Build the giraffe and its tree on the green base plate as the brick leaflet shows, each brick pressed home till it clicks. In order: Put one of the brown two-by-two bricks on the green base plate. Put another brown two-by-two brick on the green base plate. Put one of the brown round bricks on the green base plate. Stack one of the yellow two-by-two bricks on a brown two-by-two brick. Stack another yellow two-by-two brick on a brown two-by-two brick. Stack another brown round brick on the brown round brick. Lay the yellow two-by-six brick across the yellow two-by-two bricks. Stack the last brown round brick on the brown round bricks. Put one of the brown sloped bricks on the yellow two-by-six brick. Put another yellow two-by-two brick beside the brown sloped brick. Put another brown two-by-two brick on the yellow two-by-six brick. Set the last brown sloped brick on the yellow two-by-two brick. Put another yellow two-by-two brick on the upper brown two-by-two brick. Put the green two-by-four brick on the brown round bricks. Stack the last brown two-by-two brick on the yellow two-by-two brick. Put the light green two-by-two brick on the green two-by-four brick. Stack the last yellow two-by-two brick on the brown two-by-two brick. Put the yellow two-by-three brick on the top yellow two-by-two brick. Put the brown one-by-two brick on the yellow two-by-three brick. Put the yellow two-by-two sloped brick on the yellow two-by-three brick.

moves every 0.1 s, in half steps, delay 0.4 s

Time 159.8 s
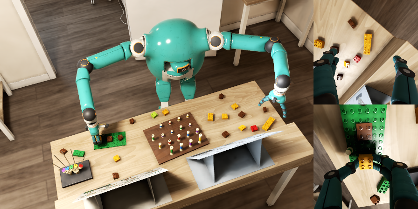C552 R391890494499600497515497401025t500479644i512522645m488521645e379812567 L642862518500600500576500436126t500575645i512426647m488426647e647811592

R500500500t500499500i500501500m500501500
Rt500498500i500503500m500503500
Rt500497500i500503500m500503500
Rt500494500i500505500m500506500
Rt500493501i500505501
hold
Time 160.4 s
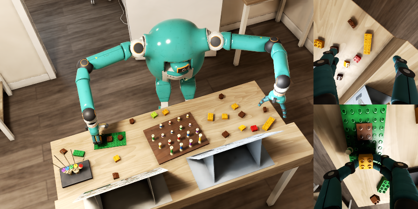C552 R391890494499600498515498401029t500477644i512523646m488523646e379812567 L642862518500600500576500436126t500575645i512426647m488426647e647811592

R503498501m500502501
R505482502i500502500
R513466506500498500500t500495500i500505500m500505500
R534454518500494500500m500504500
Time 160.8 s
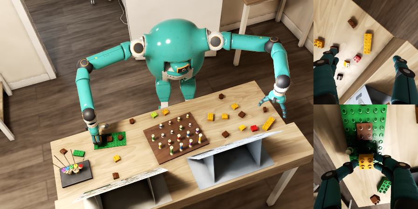C552 R391890494499600498515498401037t500473644i512527646m488527646e379812567 L642862518500600500576500436126t500575645i512426647m488426647e647811592

R558452531500492500500
R575460539500490500500
R586470544502488499500
R591480546502486499500
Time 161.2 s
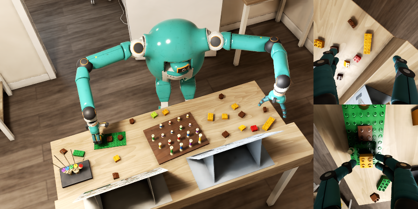C552 R392886494499600498515498401045t500469645i512531647m488530647e379811568 L642862518500600500576500436126t500575645i512426647m488426647e647811592

R591488548502486499500e505486496
R592494550502486499500e504496492
R594496549502486499500e505506485
R594500549502488499500
